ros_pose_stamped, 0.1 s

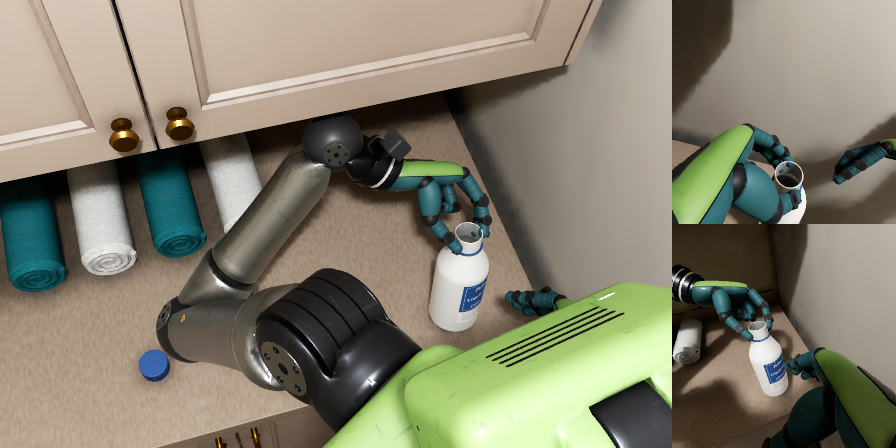R 262 113 1066, -35 54 -77, 90 41 -13, 96, tips 15 -12 123, 21 106 124, 4 106 125, -13 107 122, -28 104 102. L 331 237 1075, -12 -79 -61, -99 11 5, 27, tips 16 -24 124, 24 -66 126, 6 -67 125, -10 -43 56, -22 -42 51. Camera -136 51 1894, 37 34 -86, 71 -71 3
right_pose: {position: {x: 0.2615, y: 0.1126, z: 1.0656}, orientation: {x: -0.526, y: -0.779, z: -0.131, w: 0.316}}
right_gripper: {position: 0.0960}
right_thumb: {thumb_x: 0.0150, thumb_y: -0.0121, thumb_z: 0.1231}
right_index: {index_x: 0.0211, index_y: 0.1057, index_z: 0.1242}
right_middle: {middle_x: 0.0040, middle_y: 0.1064, middle_z: 0.1253}
right_ring: {ring_x: -0.0125, ring_y: 0.1067, ring_z: 0.1216}
right_little: {little_x: -0.0281, little_y: 0.1044, little_z: 0.1022}
left_pose: {position: {x: 0.3307, y: 0.2369, z: 1.0754}, orientation: {x: 0.606, y: -0.660, z: 0.280, w: 0.344}}
left_gripper: {position: 0.0275}
left_thumb: {thumb_x: 0.0158, thumb_y: -0.0241, thumb_z: 0.1241}
left_index: {index_x: 0.0239, index_y: -0.0659, index_z: 0.1257}
left_middle: {middle_x: 0.0059, middle_y: -0.0672, middle_z: 0.1253}
left_ring: {ring_x: -0.0105, ring_y: -0.0433, ring_z: 0.0556}
left_little: {little_x: -0.0220, little_y: -0.0417, little_z: 0.0508}

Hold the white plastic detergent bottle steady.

right_pose: {position: {x: 0.2862, y: 0.0931, z: 1.0505}, orientation: {x: -0.564, y: -0.754, z: -0.133, w: 0.311}}
right_thumb: {thumb_x: 0.0149, thumb_y: -0.0120, thumb_z: 0.1231}
right_index: {index_x: 0.0211, index_y: 0.1056, index_z: 0.1243}
right_ring: {ring_x: -0.0126, ring_y: 0.1067, ring_z: 0.1216}
left_pose: {position: {x: 0.3158, y: 0.2185, z: 1.0829}, orientation: {x: 0.559, y: -0.690, z: 0.268, w: 0.373}}
left_gripper: {position: 0.0129}
left_thumb: {thumb_x: 0.0207, thumb_y: -0.0660, thumb_z: 0.1052}
left_index: {index_x: 0.0202, index_y: -0.0432, index_z: 0.1174}
left_middle: {middle_x: 0.0051, middle_y: -0.0448, middle_z: 0.1146}
left_ring: {ring_x: -0.0107, ring_y: -0.0436, ring_z: 0.0553}
left_little: {little_x: -0.0216, little_y: -0.0416, little_z: 0.0508}
